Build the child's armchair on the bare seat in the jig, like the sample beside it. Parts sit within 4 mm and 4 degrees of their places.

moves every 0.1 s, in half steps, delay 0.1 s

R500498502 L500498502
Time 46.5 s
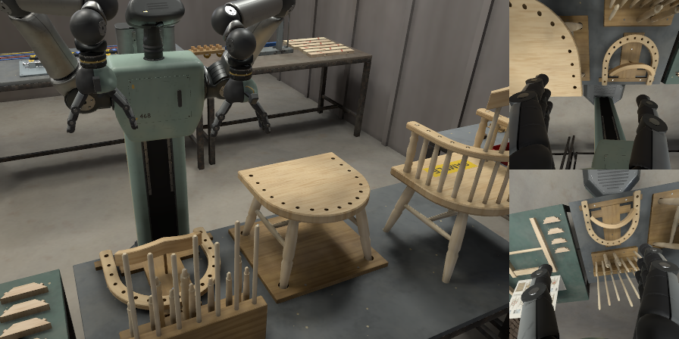C529 R407609509500600499593500536126t500425645i523574647m500574647r477574647e346543556 L493624537501600499406500465126t500576645i523426647m500426647r477426647e519548610

Ri500503499r500503499
Ri500511495r500511495
Ri500517491r500517491
Ri500520489r500520489
Ri500514491r500514491
Ri500513490r500513490
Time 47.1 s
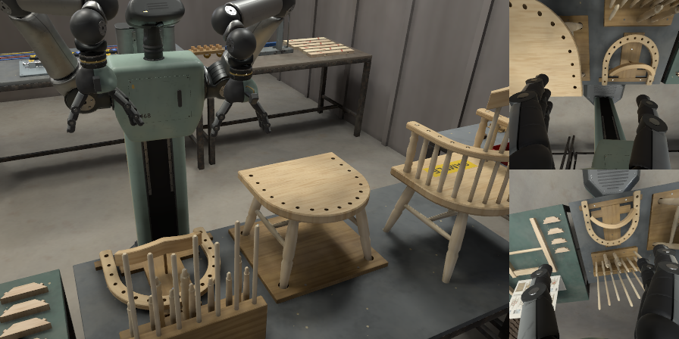C529 R407609509500600500593500536126t500425645i523592637m500574647r477592637e347543556 L493624537501600499406500465126t500576645i523426647m500426647r477426647e519548609

Ri500506495r500506495
Ri500509492r500509492
hold
R498494502i500504496r500504496 L498494502
R498482502i500503497r500503497e502484498 L498482502e500484496
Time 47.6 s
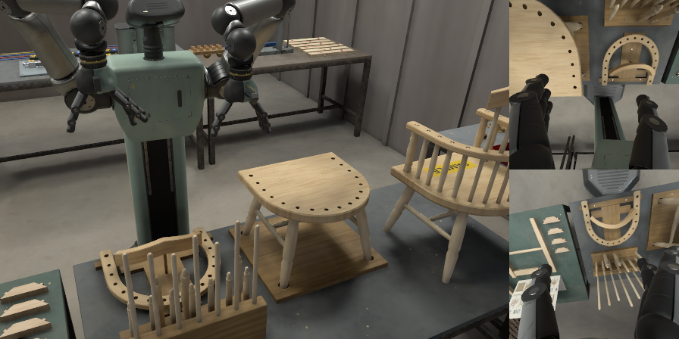C529 R407609509500600500593500536126t500424645i523601631m500574647r477601631e347543556 L493624537501600499406500465126t500576645i523426647m500426647r477426647e519548609

R500468504i500503497r500503497e500466496 L500466502e502466496
R500454504i500503498r500503498e502456498 L500454504e500456498
R498446502e508456502 L500448504e494454500
R498450502i500503497r500503497e508458502 L498450502e494456498
R500456502i500501499r500501499e506460500 L498456502e498460496
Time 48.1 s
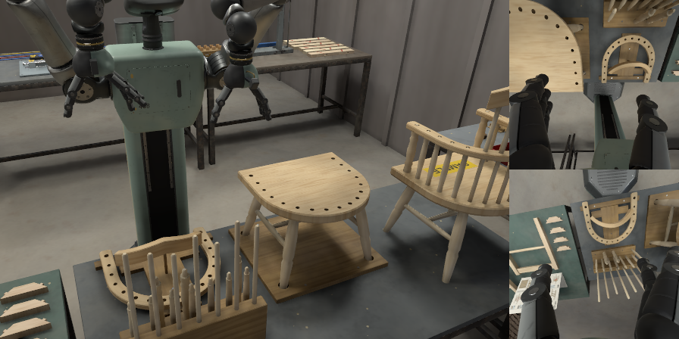C529 R407599509500600500593500536126t500424645i523601630m500574647r477601630e347534556 L493614537501600499406500465126t500576645i523426647m500426647r477426647e518539610

R500462502r500501499e504462496 L500462502e500462496
R500460502e502462496 L500460502e500462496
R500460502e502462496 L500460502e500462496
R500464502e500462496 L498464502e502462496
R498476502e496468492 L498476502e506468494
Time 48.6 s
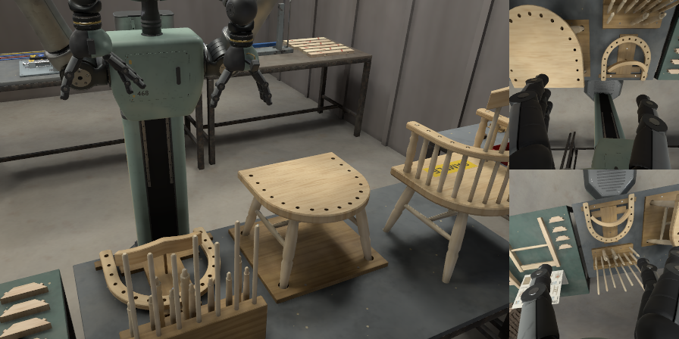C529 R407587509500600500593500536126t500424645i523602629m500574647r477603629e347523556 L493602537501600499406500465126t500576645i523426647m500426647r477426647e518528610

R498490502
L500498502
hold
hold
hold
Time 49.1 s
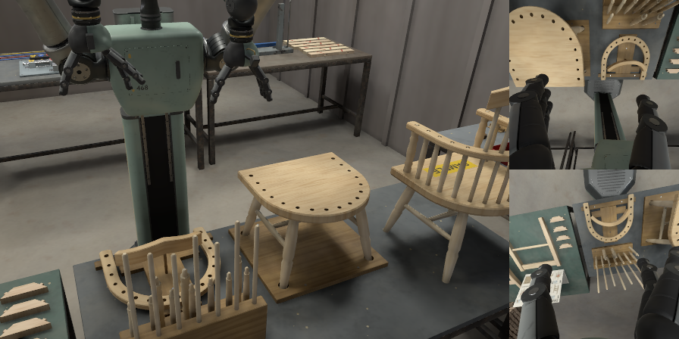C529 R407585509500600500593500536126t500424645i523602629m500574647r477603629e347519556 L493600537501600499406500465126t500576645i523426647m500426647r477426647e519524609

R492510496498500498500t500502500m500498500
R486524484496500496500t500506500m500494500
R475540469494500496500t500509500m500491500
R469552461492500494500t500511500m500490500
R463562457490500492500t500510500m500490500
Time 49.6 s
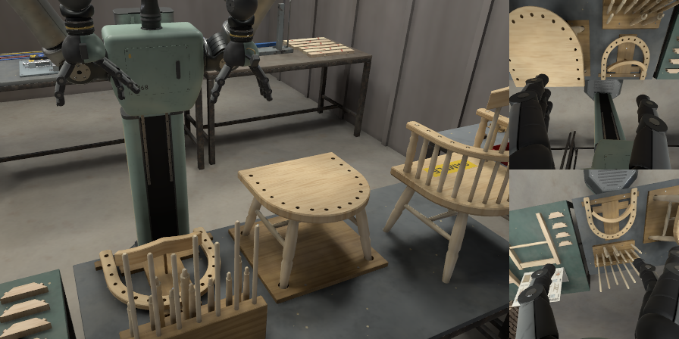C529 R404592504503600496593499536117t500431645i523602629m500566647r477603629e341522552 L493600537500600499406500465126t500576645i523426647m500426647r477426647e519524610

R461566453488500492500t500508500m500489500
R461568453488500492500t500506499m500489499e445556463
R459570451488500492500t500506499m500489499e445560463
R461570451490500492500t500506500m500489500e447564465
R463566453490500492500t500507500m500489500e453566469
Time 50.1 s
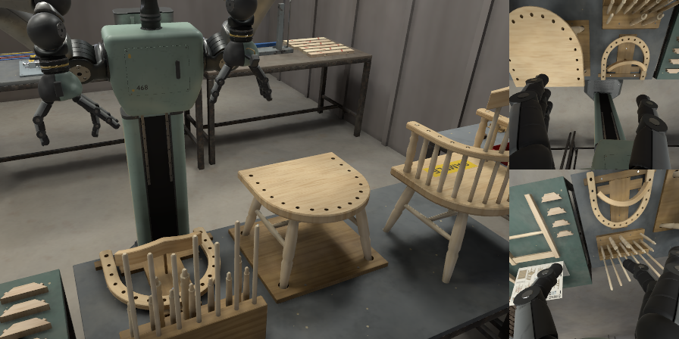C529 R393611490511599487593495536090t500442645i523602629m500550646r477603629e325536543 L493599537501600499406500465126t500576645i523426647m500426647r477426647e519524610

R465562457490500494500t500508500m500489500e456564475
R469554461490500494500t500509500m500488500e460564477
R477540472492500496500t500509500m500488500
R484526482494500498500t500509500m500488500
R494512492496500498500t500509500m500488500
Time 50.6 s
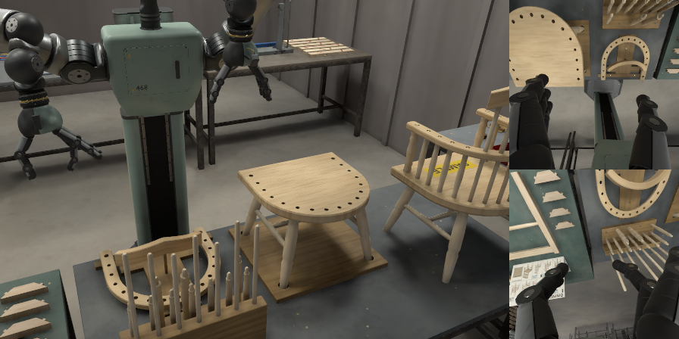C529 R386625479516597480593492536067t500451645i523602629m500536647r477603629e314552537 L493599537501600499406500465126t500576645i523426647m500426647r477426647e519524610

Rt500509500m500488500
Rt500509500m500495500
R500496504t500510500m500495500
Rt500511500m500497500
Rt500512499
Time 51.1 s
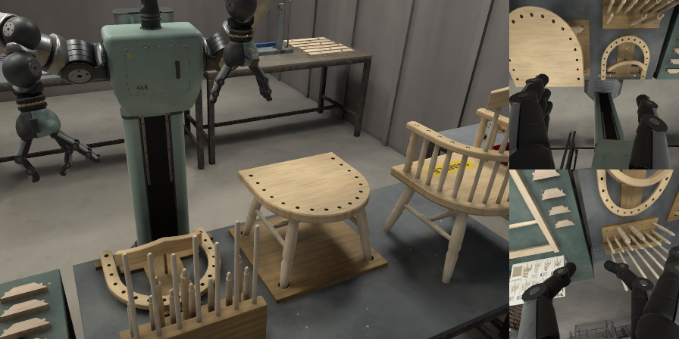C529 R385627478517596479593491536040t500464645i523602629m500522647r477603629e312554537 L493599537501600499406500465126t500576645i523426647m500426647r477426647e519524610

Rt500513499
Rt500504499i500499501m500494499r500499501
Rt500508498i500496504m500484495r500495504
Rt500501500i500500499m500501500r500500501 L496504504500498500500t500497500i500503500m500503500r500503500
Rt500501500i500501499m500502500 L488518510500492500500t500494500i500506500m500506500r500506500
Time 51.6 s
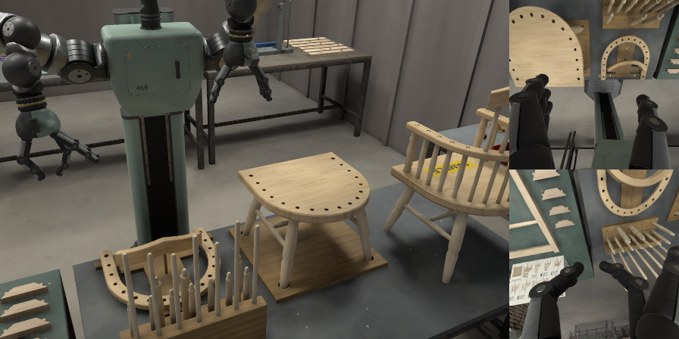C529 R385627478517596479593491536018t500476644i523601631m500512644r477601631e312554537 L493600537501600499406500465126t500576645i523426647m500426647r477426647e519524610

Rt500501501m500509503r500503498 L476536518498484500500t500491500i500509500m500509500r500509500
L462554523498474500500t500489500i500510500m500510500r500510500
Rm500503501 L451568529498468500500t500490500i500511500m500511500r500511500
L445574531498466502500t500492500i500511500m500511500r500511500
Rt500501500 L443576531498464502500t500494500i500511500m500511500r500511500e513526466
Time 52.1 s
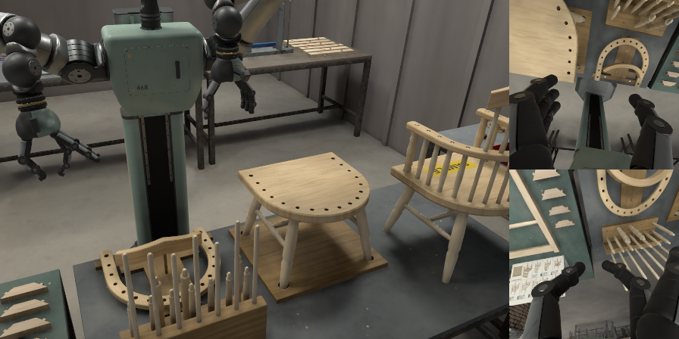C529 R385627478517596479593491536024t500477645i523603629m500519647r477603629e312554537 L484611541501600498414500448108t500564645i523439647m500439647r477439647e524529606

L441580533498462502500t500494500i500511500m500511500r500511500e503524460
L441580533498462500500t500494500i500511500m500511500r500511500
L439580533498460500500t500493500i500511500m500511500r500511500
L441580533496460502500t500492499i500511500m500511500r500511500
L441580533496462502500t500491499i500512500m500512500r500512500
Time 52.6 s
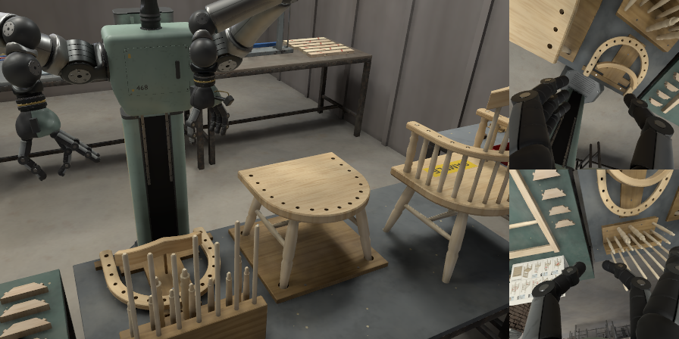C529 R385627478517596479593491536024t500478645i523603629m500520647r477603629e312554537 L466636549501600496440498420081t500555646i523456647m500456647r477456647e524535594

L443578533498464502500t500490500i500512500m500512500r500512500e459526431
L443580533498462502500t500490500i500512500m500512500r500512500e447528429
L443582533498462500500t500490500i500512500m500512500r500512500
L445582535498462500500t500490500i500512500m500512500r500512500
L449584539498462502500t500489500i500507500m500507500r500507500
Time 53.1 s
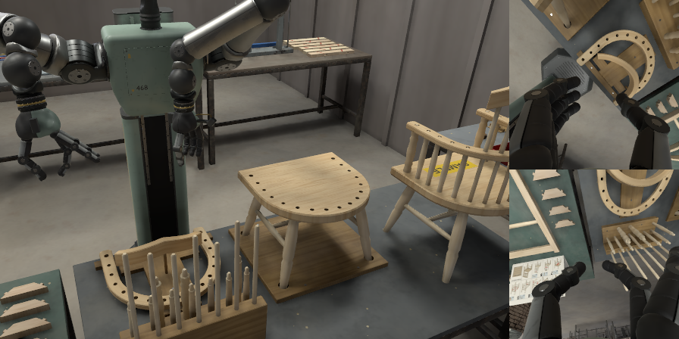C529 R384627478517596479593491536024t500478645i523603629m500520647r477603629e313554537 L450658558502600494472495404051t500542645i523473647m500473647r477473647e512544574

L459584543498466502500t500488500i500506500m500506500r500506500
L473588549498470502500t500488500i500504500m500504500r500504500e437564443
L487590558500474502500t500488500
L503582562502480502500i500501500m500501500r500501500
L521582566502486502500t500495498i500504499m500504499r500504499
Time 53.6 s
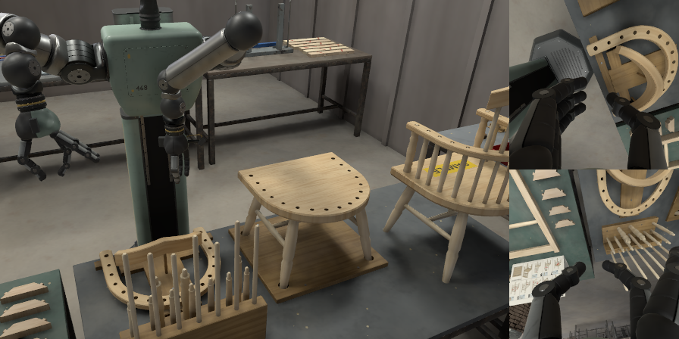C529 R384627478517596479593491536024t500478645i523603629m500520647r477603629e313554537 L441682571502600495500495400028t500527645i523481647m500481647r477481647e494561556

L535576567504492502500t500498500i500501500m500501500r500501500
L545570569504498502500t500496500
L551566569504502502500t500496499i500502499m500502499r500502499
L553562567506502502500t500499500i500499500m500499500r500499500e562600503
L555562565506502502500t500498500e598624524
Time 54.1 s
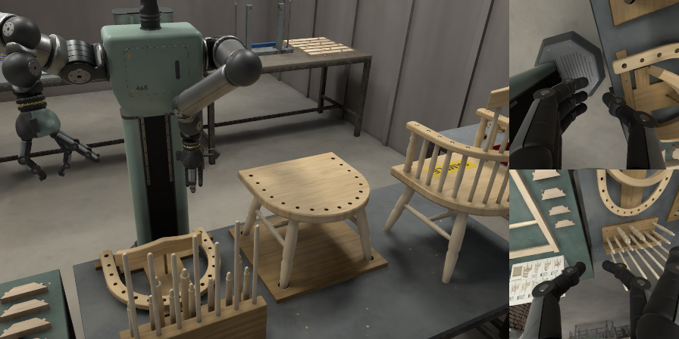C529 R385627478517596479593491536024t500478645i523603629m500520647r477603629e313554537 L450701587501600498504498400022t500522645i523482647m500482647r477483647e494584550

L557564567504504504500i500499500m500499500r500499500e623636552
L557564569504504504500e638634585
L555564567504504502500e642620617
L551564567504502502500e637600649
L549566567504502504500e630578683
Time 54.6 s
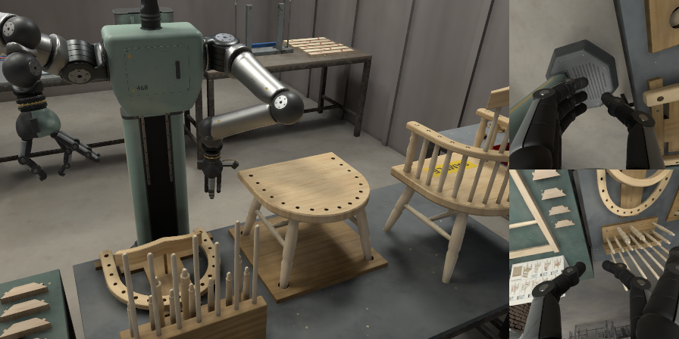C529 R385627478517596479593491536024t500478645i523603629m500520647r477603629e312554537 L467721607498600504501504400020t500520645i523482646m500482646r477482646e527618568

L543566565504502504500e606554694
L541570569e582536698
L537570569500498502500e554518683
L531572567498496502500e529510657
L523576566498496502500e511510628
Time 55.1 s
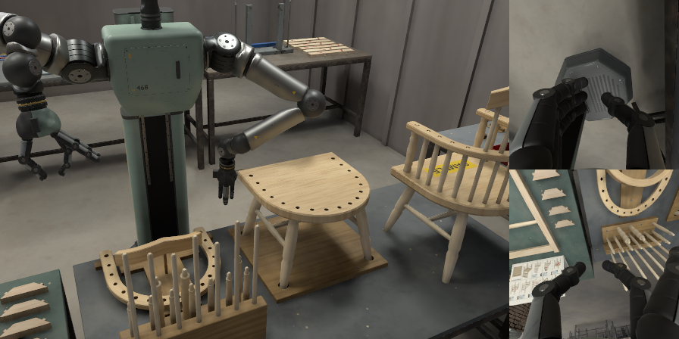C529 R385627478517596479593491536024t500478645i523603629m500520647r477603629e312554537 L479740627498600509501509400020t500520645i523482646m500482646r477482646e552633618

L517578566498494502500e494518600
L509576564496492502500e485524570
L503578568496492500500e477534552
L495580570496490500500
L489580570494488500500
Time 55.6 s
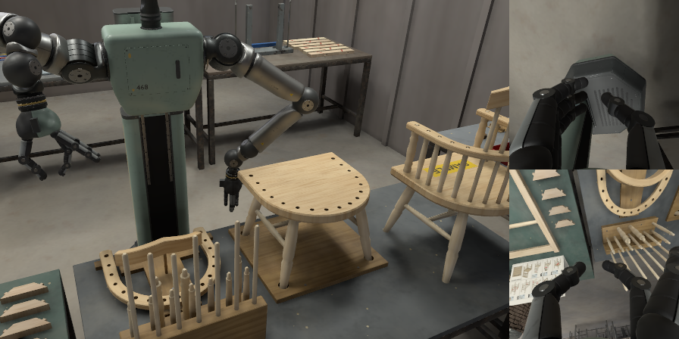C529 R385627478517596479593491536024t500478645i523603629m500520647r477603629e313554537 L483762648498600509507509401020t500520645i523482646m500482646r477482646e550640642

L485578566494488500500e455554529
L483578570496486500500e449556535
L481576572496486498500
L479580572496486498500
L481578572496486498500
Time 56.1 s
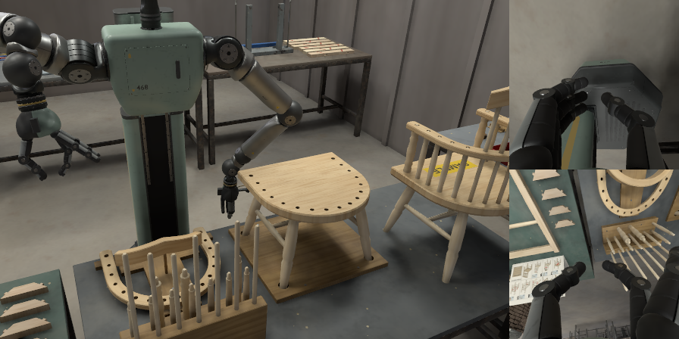C529 R385627478517596479593491536024t500478645i523603629m500520647r477603629e313554537 L479783667498600504520505402020t500520645i523482646m500482646r477482646e536655650

L481580572496486498500
L483578570496486498500
L483572564496488498500
L487562558498490498500
L491546544500492498500
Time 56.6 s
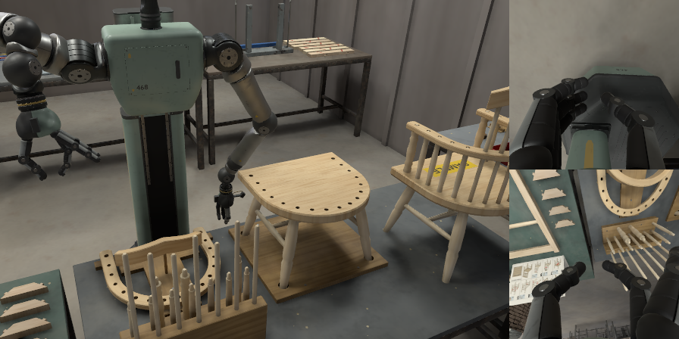C529 R385627478517596479593491536024t500478645i523603629m500520647r477603629e313554537 L473805686499600500532501405020t500520645i523482646m500482646r477482646e514669659

L495528526500494498500
L498512512
hold
hold
L502500500
B503506502
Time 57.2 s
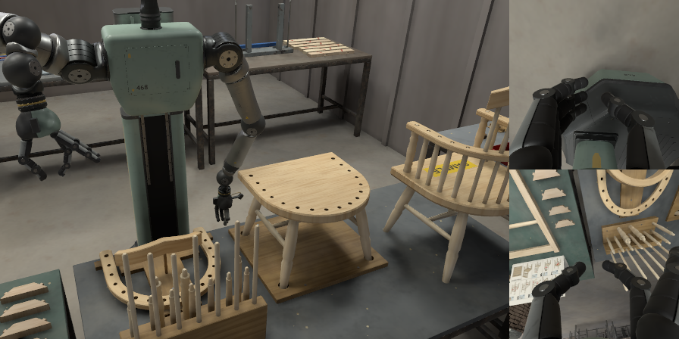C529 R385627478517596479593491536024t500478645i523603629m500520647r477603629e313554537 L472810690500600500535500406020t500520645i523482646m500482646r477482646e502673663

B509517507
B516531512
R514498500 B522542516
B526549518
B526550518
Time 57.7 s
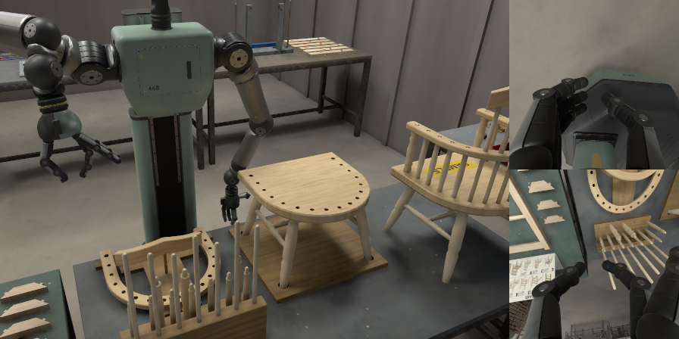C529 R402627476518596479591491539024t500478645i523603629m500520647r477603629e329554532 L483810691500600500538500407020t500520645i523482646m500482646r477482646e514673664

B522543516
B517534514
B512523510
B505510504
hold
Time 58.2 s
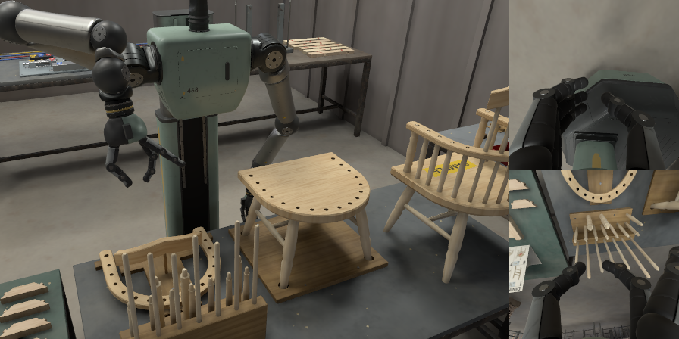C529 R437627473519596480589492544024t500478645i523603629m500520647r477603629e359554525 L505810692500600500543500410020t500520645i523482646m500482646r477482646e536673667

hold
hold
hold
hold
hold
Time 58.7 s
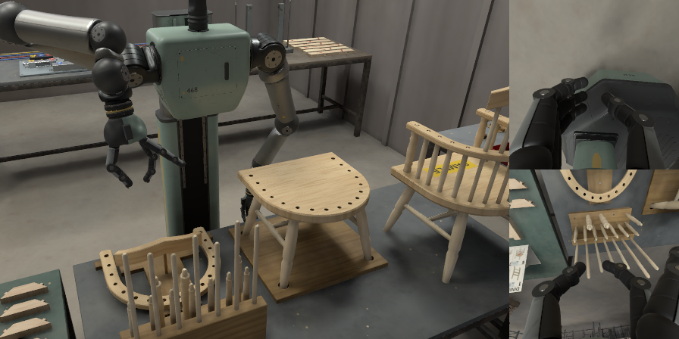C529 R436627472519596480589491544024t500478645i523603629m500520647r477603629e359554525 L504810692500600500543500410020t500520645i523482646m500482646r477482646e537673667

hold
hold
R500514500
R502534496
R504558494e500534478
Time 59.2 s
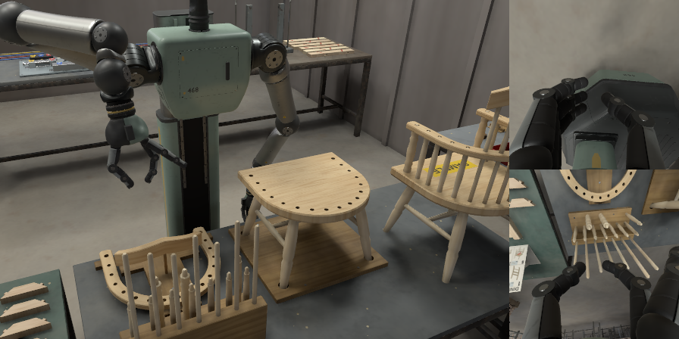C529 R436628472519596480589491545024t500478645i523603629m500520647r477603629e360554524 L505810692500600500543500410020t500520645i523482646m500482646r477482646e537673667

R506574490e503546472
R506588488e503556468
R508592488e507554470
R508596488e511558470
R506594488
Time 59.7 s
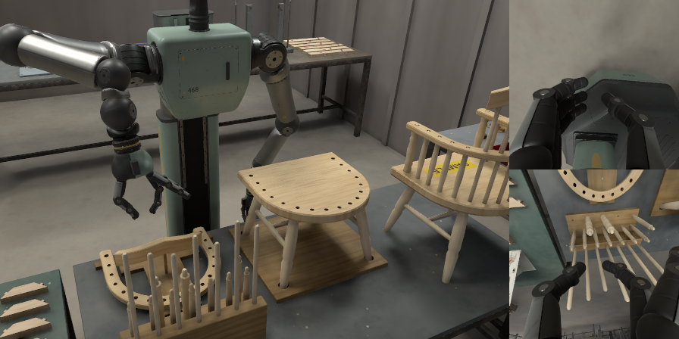C529 R438649469519596481589492544024t500478645i523603629m500520647r477603629e361566517 L505810692500600500543500410020t500520645i523482646m500482646r477482646e537673667

R506594488e512552476
R508592488e516554476
R506588490
R506578490
R506556492
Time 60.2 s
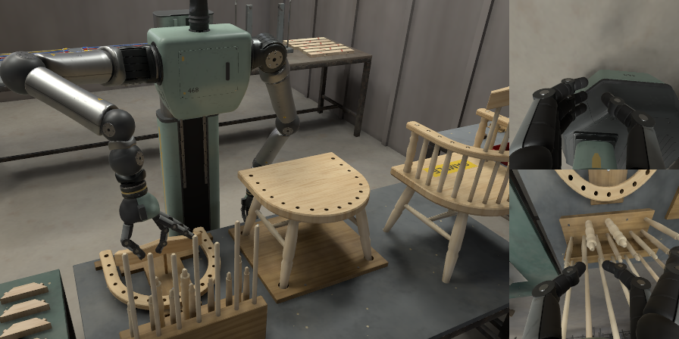C529 R440676465519596481589492544024t500478645i523603629m500520647r477603629e365580510 L505810692500600500543500410020t500520645i523482646m500482646r477482646e537673667

R504538496
R502518500
hold
hold
hold
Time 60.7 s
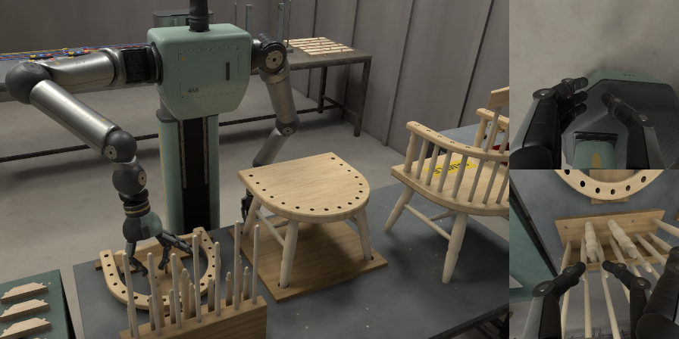C529 R441685463519596480589491544024t500478645i523603629m500520647r477603629e368585508 L505810692500600500543500410020t500520645i523482646m500482646r477482646e537673667

hold
R500496502
hold
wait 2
R502508498
R504518494
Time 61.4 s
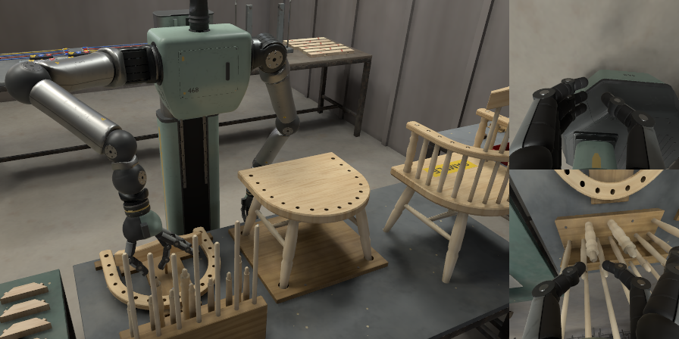C529 R441685463519596480589491544024t500478645i523603629m500520647r477603629e367584508 L505810692500600500543500410020t500520645i523482646m500482646r477482646e537673667

R504524494
R502524496t500502500m500498500
R500522498m500496499
R500518502t500505498i500496504m500491497r500497502
R500512504t500502500i500500499m500498500r500499500
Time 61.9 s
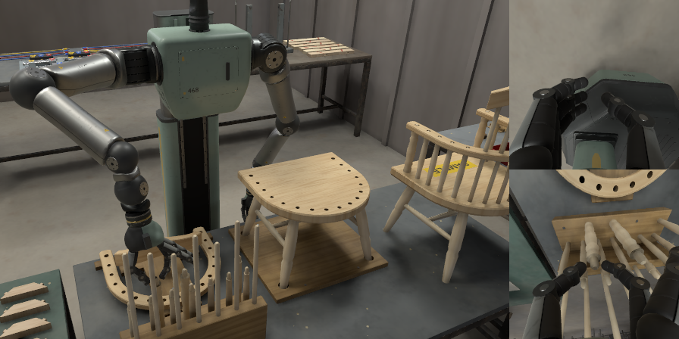C529 R442691462519596480589491544020t500480645i523603629m500518646r477603629e370587507 L505810692500600500543500410020t500520645i523482646m500482646r477482646e537673667

R500504502t500504501i500501499m500497501r500500499
Rt500503501i500502498m500498502r500502498
Rt500504501m500496501
Rt500505500m500495500
R500494502t500506500m500497500
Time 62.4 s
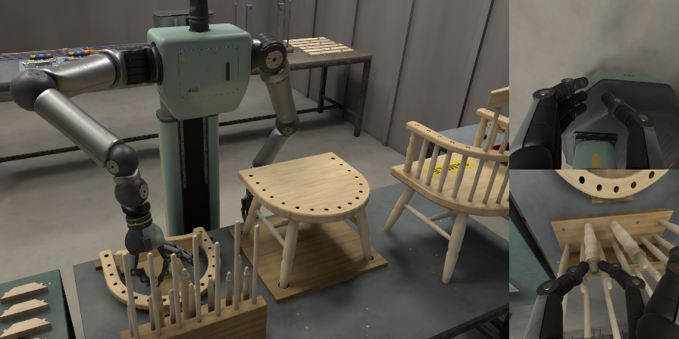C529 R442693462519596480589491544012t500484645i523603629m500513647r477602629e370588506 L505810692500600500543500410020t500520645i523482646m500482646r477482646e537673667

R500480502t500503499i500499501m500494498r500500501
R500462500t500505497i500495504m500489495r500498502
R500442502t500505497i500494505m500488494r500494505
R498428506t500508497i500494505m500487495r500494505
R498412508t500509497i500494505m500487495r500494505
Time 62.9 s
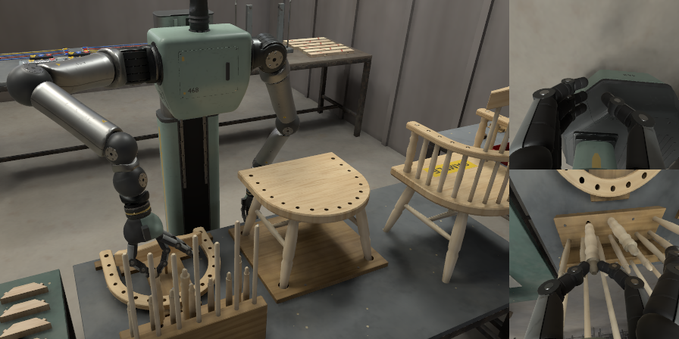C529 R442683462519596480589491544009t500485645i523598632m500511646r477599632e368585507 L505810692500600500543500410020t500520645i523482646m500482646r477482646e537673667

R498400510t500510497i500494505m500486495r500494505
R496394508t500510496i500493505m500485494r500494505e488456516
R498396508i500493504r500493505e496454514
R498396508i500493504r500493504e496458514
R498398510i500493504r500494504e498462514
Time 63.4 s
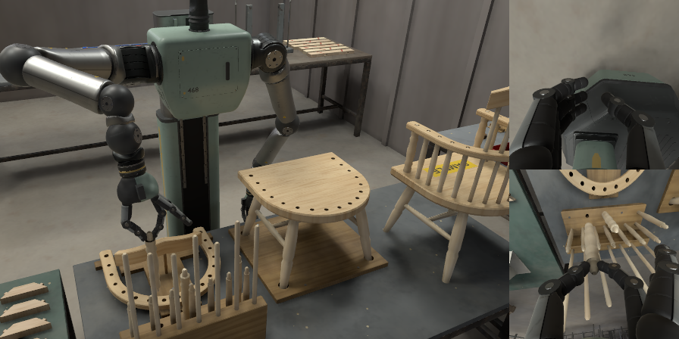C529 R441656464519596480589491544008t500486645i523589639m500511647r477591638e364575512 L505810692500600500543500410020t500520645i523482646m500482646r477482646e537673667

R502394516i500493504r500494504e504450516
R505400526i500493504r500493504e506436522
R515406542r500497502e509430526
R525420561e510440524
R534442577i500498501r500499500e514446522
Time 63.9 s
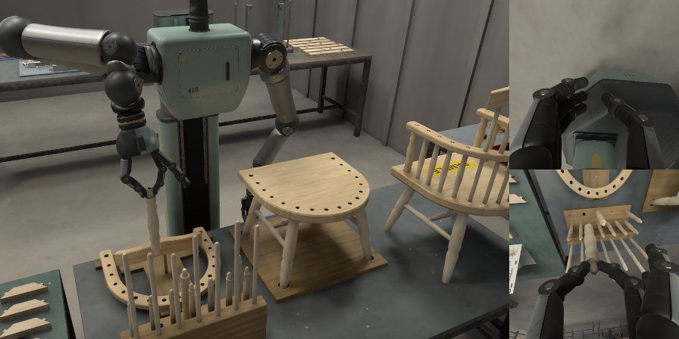C529 R443630471519596480589491545008t500486645i523580644m500511647r477583643e364561518 L505810692500600500543500410020t500520645i523482646m500482646r477482646e537673667

R542464587r500500499e516456518
R546484593e520468510
R548494595i500499500r500498501
R546498593r500495502
R546498595
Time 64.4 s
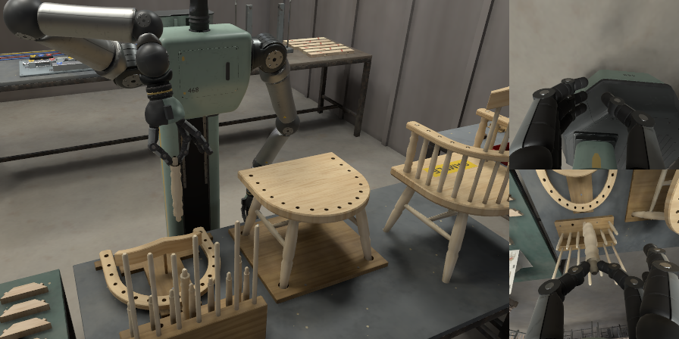C529 R454623493519596480589492544008t500486645i523579645m500511647r477583643e368550522 L505810692500600500543500410020t500520645i523482646m500482646r477482646e537673667

R546500593e544466503
R546500593
R546498593
R546498593
R546500595
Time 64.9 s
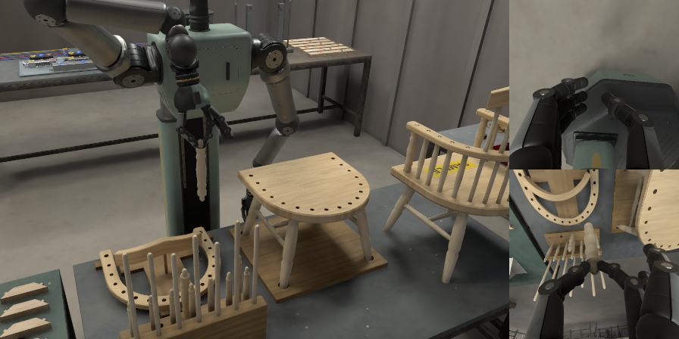C529 R467624518519596480589492544008t500486645i523578645m500511647r477577645e381541522 L505810692500600500543500410020t500520645i523482646m500482646r477482646e537673667

R546500593
R548500595500500500500
R548500593
R546498591
R544498589
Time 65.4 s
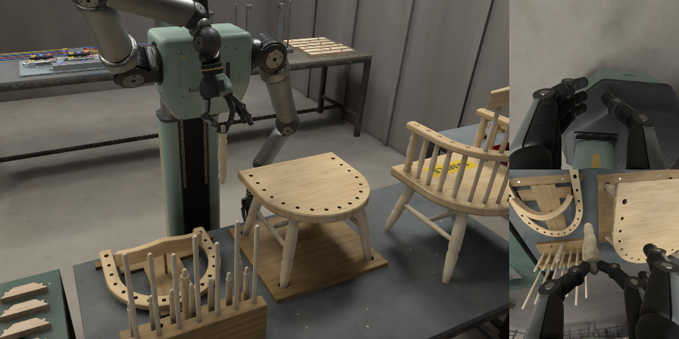C529 R480624544518596480589492545008t500486645i523578645m500511647r477577645e403531526 L505810692500600500543500410020t500520645i523482646m500482646r477482646e537673667

R535500573
R523500550
R509498526
hold
hold
